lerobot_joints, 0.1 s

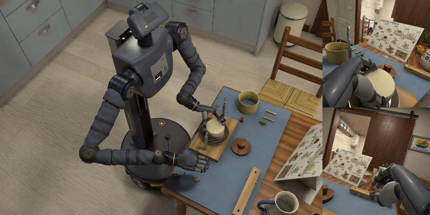R joints 1 65 -26 119 140 10 -60, 522 -229 944, 54 54 -65, 75 4 66, 13, tips 15 33 124, 22 61 125, 4 61 125, -12 62 122, -28 64 109. L joints 15 17 -69 121 -43 -93 127, 442 10 876, 66 -41 -63, -62 -77 -15, 88, tips 14 7 125, 22 -92 127, 3 -101 126, -13 -97 122, -28 -92 108. Torso joints 694. Base. Camera 842 -858 2295, -40 46 -79, 81 57 -8
{"right_j1.pos": 0.9, "right_j2.pos": 65.4, "right_j3.pos": -26.1, "right_j4.pos": 118.9, "right_j5.pos": 140.4, "right_j6.pos": 10.2, "right_j7.pos": -60.3, "right_grip.pos": 14, "right_thumb_x.pos": 15.3, "right_thumb_y.pos": 32.7, "right_thumb_z.pos": 124.3, "right_index_x.pos": 21.5, "right_index_y.pos": 60.5, "right_index_z.pos": 125.3, "right_middle_x.pos": 4.3, "right_middle_y.pos": 61.0, "right_middle_z.pos": 124.9, "right_ring_x.pos": -12.3, "right_ring_y.pos": 61.7, "right_ring_z.pos": 122.1, "right_little_x.pos": -27.7, "right_little_y.pos": 63.7, "right_little_z.pos": 109.5, "left_j1.pos": 15.4, "left_j2.pos": 17.3, "left_j3.pos": -68.7, "left_j4.pos": 121.3, "left_j5.pos": -43.1, "left_j6.pos": -93.0, "left_j7.pos": 126.8, "left_grip.pos": 92, "left_thumb_x.pos": 14.1, "left_thumb_y.pos": 7.0, "left_thumb_z.pos": 124.5, "left_index_x.pos": 21.7, "left_index_y.pos": -91.5, "left_index_z.pos": 126.7, "left_middle_x.pos": 2.7, "left_middle_y.pos": -100.6, "left_middle_z.pos": 125.7, "left_ring_x.pos": -13.2, "left_ring_y.pos": -97.1, "left_ring_z.pos": 122.2, "left_little_x.pos": -28.0, "left_little_y.pos": -92.2, "left_little_z.pos": 108.2, "t1.pos": 693.7, "forward.pos": 0.0, "left.pos": 0.0, "turn_left.pos": 0.0}

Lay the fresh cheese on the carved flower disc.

{"right_j1.pos": 0.8, "right_j2.pos": 65.4, "right_j3.pos": -26.0, "right_j4.pos": 118.9, "right_j5.pos": 140.4, "right_j6.pos": 10.2, "right_j7.pos": -60.3, "right_grip.pos": 14, "right_thumb_x.pos": 15.2, "right_thumb_y.pos": 32.8, "right_thumb_z.pos": 124.4, "right_index_x.pos": 21.5, "right_index_y.pos": 60.7, "right_index_z.pos": 125.4, "right_middle_x.pos": 3.8, "right_middle_y.pos": 60.5, "right_middle_z.pos": 124.8, "right_ring_x.pos": -12.3, "right_ring_y.pos": 61.7, "right_ring_z.pos": 122.1, "right_little_x.pos": -27.7, "right_little_y.pos": 63.7, "right_little_z.pos": 109.5, "left_j1.pos": 15.4, "left_j2.pos": 17.3, "left_j3.pos": -68.7, "left_j4.pos": 121.4, "left_j5.pos": -43.1, "left_j6.pos": -93.0, "left_j7.pos": 126.7, "left_grip.pos": 93, "left_thumb_x.pos": 14.1, "left_thumb_y.pos": 8.3, "left_thumb_z.pos": 123.9, "left_index_x.pos": 21.6, "left_index_y.pos": -93.5, "left_index_z.pos": 126.6, "left_middle_x.pos": 2.6, "left_middle_y.pos": -102.2, "left_middle_z.pos": 125.7, "left_ring_x.pos": -13.4, "left_ring_y.pos": -98.7, "left_ring_z.pos": 122.2, "left_little_x.pos": -28.0, "left_little_y.pos": -93.7, "left_little_z.pos": 107.7, "t1.pos": 693.8, "forward.pos": 0.0, "left.pos": 0.0, "turn_left.pos": 0.0}
